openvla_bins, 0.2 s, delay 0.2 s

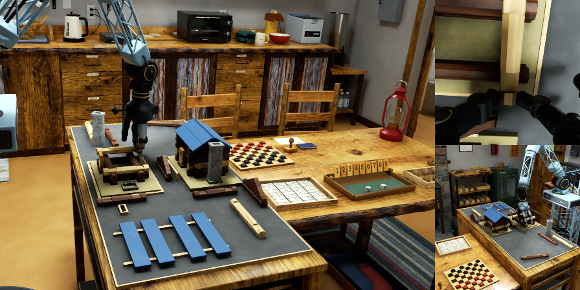R -287 2 1659, -11 93 36, -38 -37 85, 17, tips 0 -21 175, 30 94 176, 0 20 177, -30 95 176. Camera 1564, 7 -93 -36

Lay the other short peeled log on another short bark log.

128 131 129 128 129 128 4 128 128 128 128 128 128 128 128 128 128 128 128
